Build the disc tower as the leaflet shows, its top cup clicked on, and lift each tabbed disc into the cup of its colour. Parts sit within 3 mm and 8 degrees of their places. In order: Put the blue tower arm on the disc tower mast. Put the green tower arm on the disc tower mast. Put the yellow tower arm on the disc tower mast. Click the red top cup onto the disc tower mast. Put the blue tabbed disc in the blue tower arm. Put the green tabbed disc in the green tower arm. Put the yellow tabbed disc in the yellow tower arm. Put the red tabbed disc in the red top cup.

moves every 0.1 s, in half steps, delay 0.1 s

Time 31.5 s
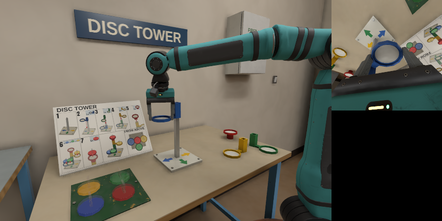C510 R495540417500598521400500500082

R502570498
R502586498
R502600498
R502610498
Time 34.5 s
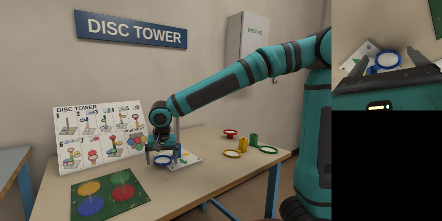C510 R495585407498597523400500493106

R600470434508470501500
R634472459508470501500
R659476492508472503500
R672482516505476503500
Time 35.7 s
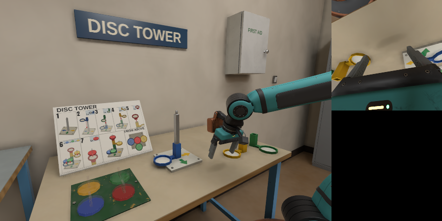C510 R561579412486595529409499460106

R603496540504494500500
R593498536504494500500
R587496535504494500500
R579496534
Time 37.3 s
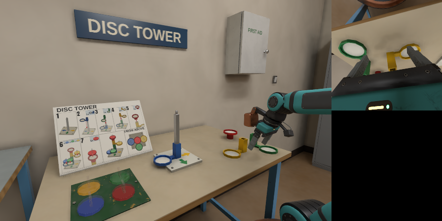C510 R610578431481593531414500449106

R572500532500496500500
R576500533500496500500
R584502536500496500500
R591502539501496498500
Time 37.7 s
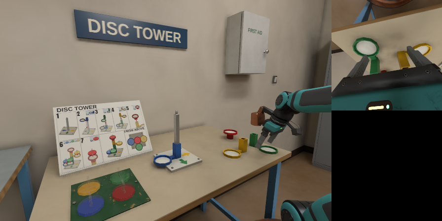C510 R621578435480593531416499446106

R586504536
R573504531
R551504521500500500500
R530502513500500500500
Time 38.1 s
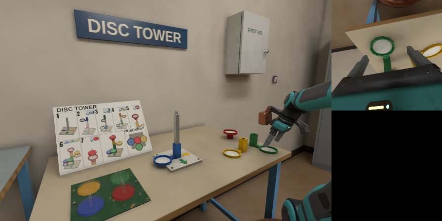C510 R633579440479593531417500445106

hold
hold
hold
hold
hold
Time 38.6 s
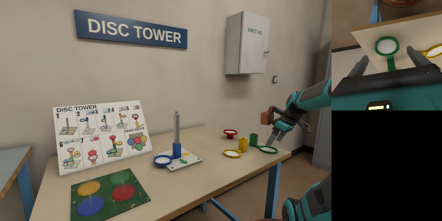C510 R635580441479593531417500445106

hold
R502500501
R501500503
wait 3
R497518505
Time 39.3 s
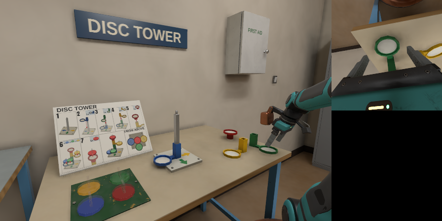C510 R635580442479593531417500445106

R491536511
R488550514
R488550514
R491540513
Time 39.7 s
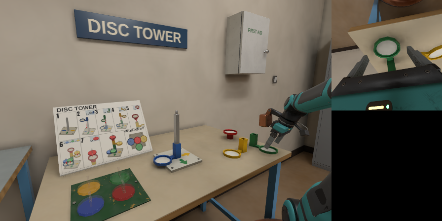C510 R634584443479593531417500445106

R493532510
R496520507
hold
hold
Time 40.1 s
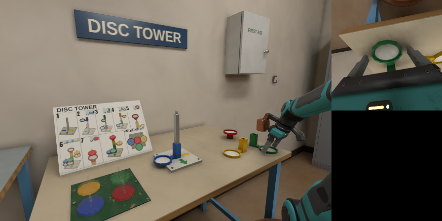C510 R633590445479593531417500445106

hold
R503498499500500500462
hold
hold
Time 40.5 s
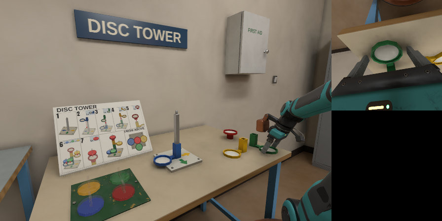C510 R633590445479593531417500445094

R500500500
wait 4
R498480499
R493458496
R472428488
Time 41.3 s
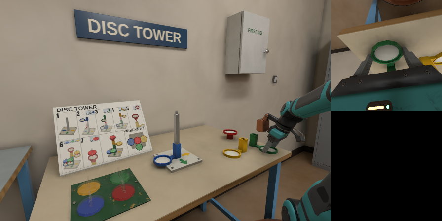C510 R633590445479593531417500445082

R448410480
R427406476
R418412472
R411420472
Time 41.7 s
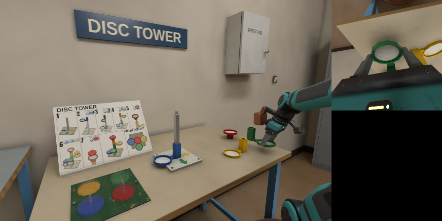C510 R627578443480593531416501445082

R411428472501502503500
R414434474
R415440476
R417444477
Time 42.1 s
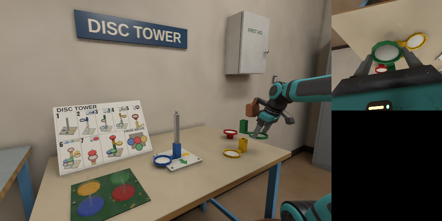C510 R613567439481593531416501446082

R417446478
R416448479501502503500
R414450478
R414450478
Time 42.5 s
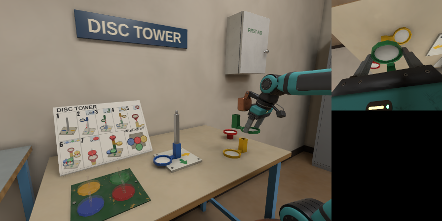C510 R601559435481593532416501446082

R412450478
R411450477
R409450476499502502500
R407452475
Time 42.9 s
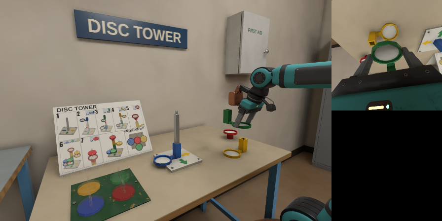C510 R588551432481593532415501447082

R401450474
R396448471
R385446470501502503500
R376442465
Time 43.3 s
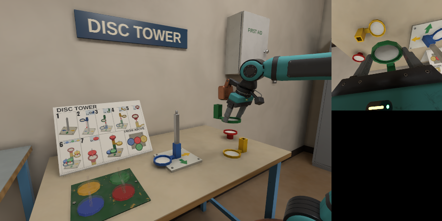C510 R573544428481593532415501448082

R365442460
R351440453499502502500
R340442449
R343452447
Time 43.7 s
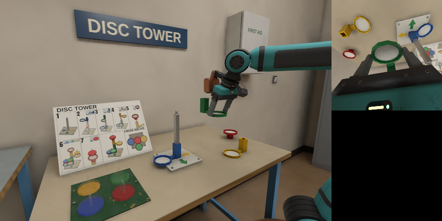C510 R554535422481593533414501449082

R357464447
R382478452499502502500
R409488458
R433496468
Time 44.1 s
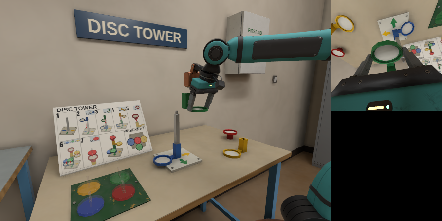C510 R532528415481593533413500450082

R452500475
R472500484
R486500492
hold
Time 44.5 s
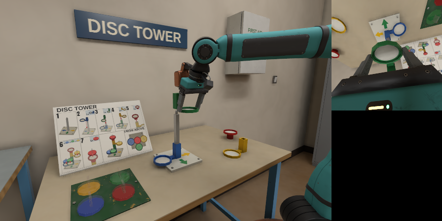C510 R522528410481593532413500451082

hold
hold
R501510498
R501522498
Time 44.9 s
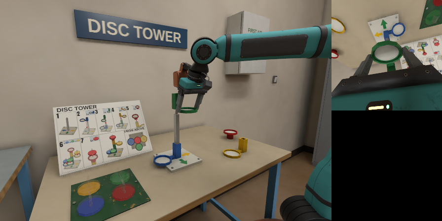C510 R522528410481593532413499450082

R501532498
R501532498
R501528498
R501524498
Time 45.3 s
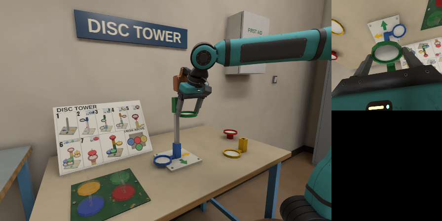C510 R522533410481593532413500450082

R501524498
R501524498
R501532498
R500538500501500498500
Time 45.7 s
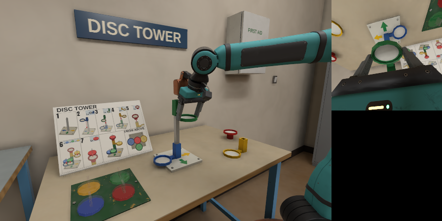C510 R522537410481593532413500450082

R501546498
R501556498
R501574498
R501590498
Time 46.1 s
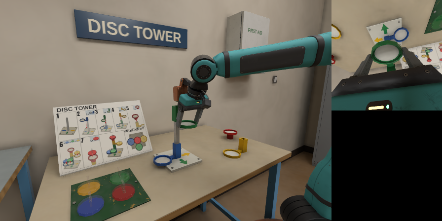C510 R522544410481592534413500451082

R500612500
R500612500
R500586500
R502566501
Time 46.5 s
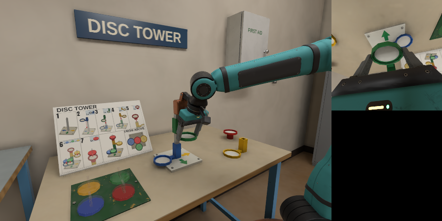C510 R522559410482593533413500451082

R503548499
R501536498
R501524498
R501516498
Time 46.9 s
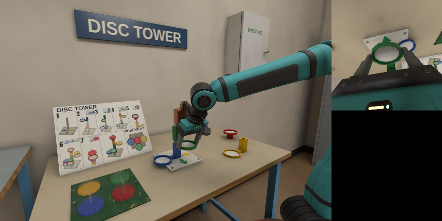C510 R522568410482593533413501450082

hold
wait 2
R500498500
hold
hold
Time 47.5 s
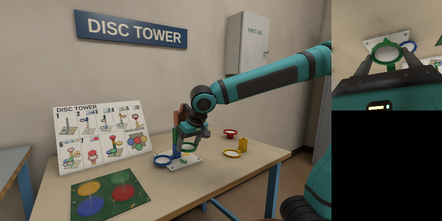C510 R522569410482593533413500450082

R501500498
R501502498
R501504498
R501504498
hold
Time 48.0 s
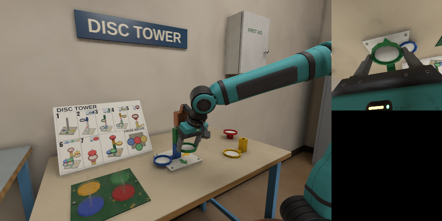C510 R522570410482593533413500450082

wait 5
R502498497
hold
hold
R501496498
hold
hold
hold
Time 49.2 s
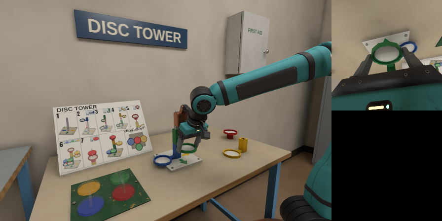C510 R522571410482593533413500450082

R501498498500500500512
hold
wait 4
R506486494500506500500
R510474490500514500500
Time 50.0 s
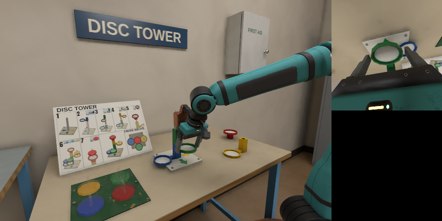C510 R522571410482593533413500450094

R518456485500526500500
R529446484500536500500
R549440491499550502500
R574444502500562500500
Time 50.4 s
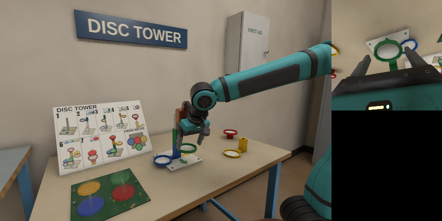C510 R524566408485593534408500460094

R596458518498570499500
R611476534498572499500
R621494549498570500500
R626510557498566498500
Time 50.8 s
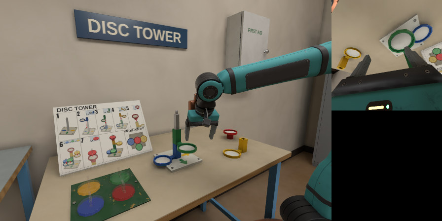C510 R536559410497593536400499493094

R627520563500564498500
R628526564500564498500
R625528567500564500500
R625528566499566498500
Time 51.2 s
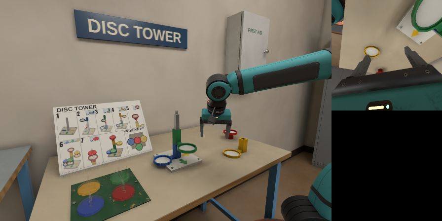C510 R555561420509593534404499528094

R622526567499566498500
R619526567499568498500
R616526568500568500500
R612524565502568499500
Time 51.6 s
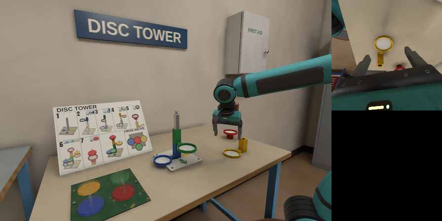C510 R574565430520594528419500559094

R603522559501564499500
R589518551501556499500
R569514539501544498500
R549510528501530498500
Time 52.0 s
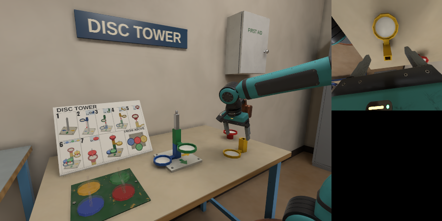C510 R590569439528594519444500583094

R528504516501518498500
R514502508
hold
hold
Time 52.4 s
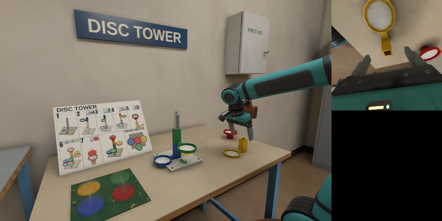C510 R596570443530594515456500590094

hold
R505518503500500500460
R513536506500500500460
R516548508500500500462
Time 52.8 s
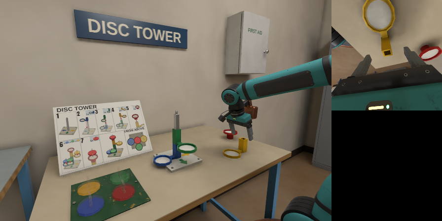C510 R597571443531594515456500590080

R516550508
R515542505
R512532503
R508520502
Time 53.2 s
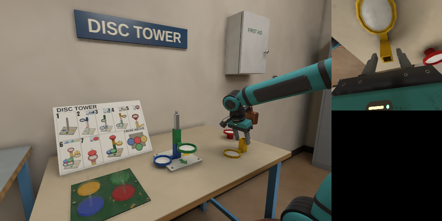C510 R599579445531594515456500590053

hold
hold
hold
hold
R501498498500500500462
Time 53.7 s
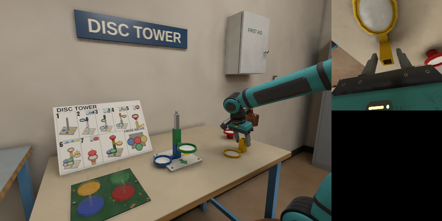C510 R600581445531594515456500590053

hold
hold
hold
hold
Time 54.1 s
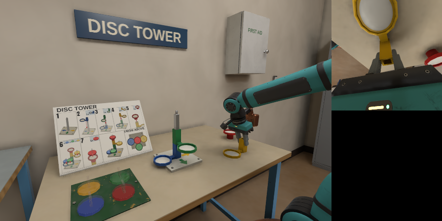C510 R600581445531594515456500590029

hold
R496482498500496500500
R490464497500490500500
R473450496500472500500
R455446495500454500500
R438444493500434500500
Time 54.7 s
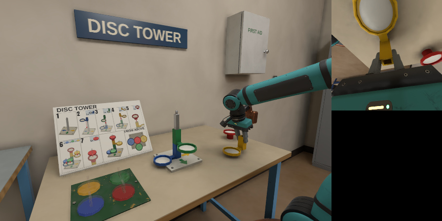C510 R598576445530594517450500586029

R424440492499420502500
R417436490499412502500
R413436490500408503500
R413434489501408502500
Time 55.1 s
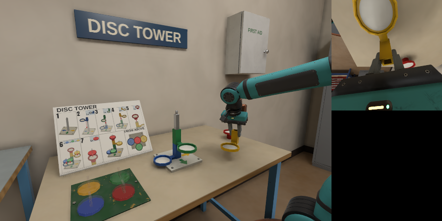C510 R586567444521594527419501559029

R414436488501408502500
R413434488499408503500
R413434487499406503500
R412432487498406502500
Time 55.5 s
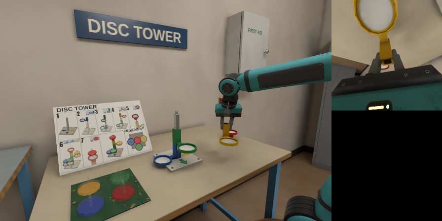C510 R573558442505594534401501514029

R415434484500406502500
R413432483500406502500
R414434482500406502500
R414432481499406502500
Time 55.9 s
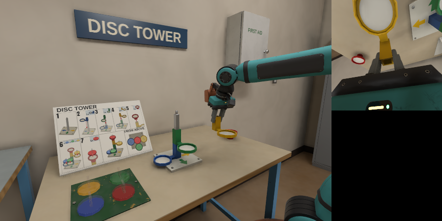C510 R560548440488594532407501464029

R415434483499406502500
R416434481499406502500
R415434481499406502500
R417434480499408501500
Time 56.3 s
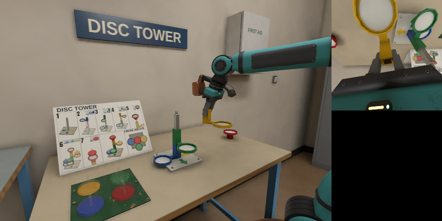C510 R547538437474594522435501424029

R416434478498408501500
R416436478499408503500
R416436476499406503500
R414440474499406502500
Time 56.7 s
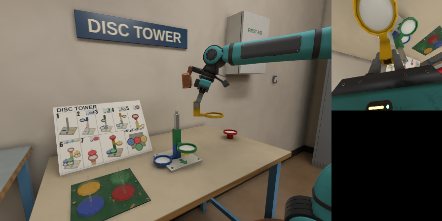C510 R534528434467594508479500402029

R415444474498408500500
R419452474498418500500
R428462474500428500500
R438474476500444502500
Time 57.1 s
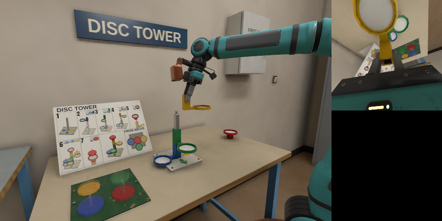C510 R521520431467594491526500404029

R448486479499458502500
R460496481498472499500
R471502486498484499500
R483504489
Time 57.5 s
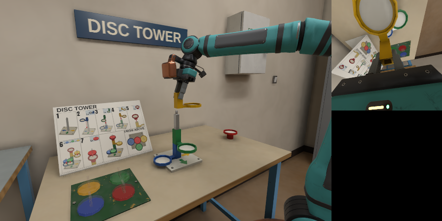C510 R513518428470594484548500412029

R492500493
hold
hold
hold
R503510499
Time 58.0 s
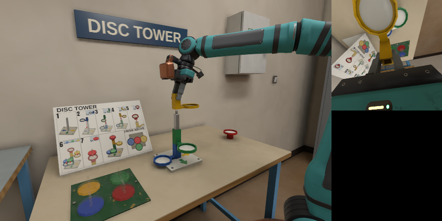C510 R511519427470594483549500413029

R503522499502498501500
R503530499
R503530499
R503526499
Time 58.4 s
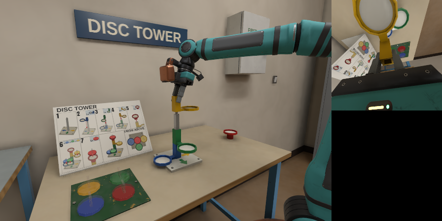C510 R511523427470594483550500413029

R504524498
R504522498
R503522499
R503524499
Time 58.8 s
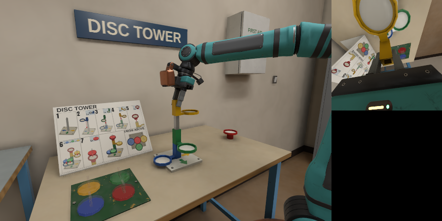C510 R511527427470594483550500413029

R503530499
R503540499
R503546499
R501548498
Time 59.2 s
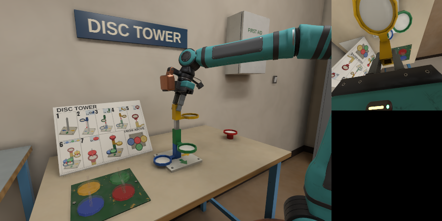C510 R511532427470594483550500414029

R503546499
R501538498
R504532498
R501522498
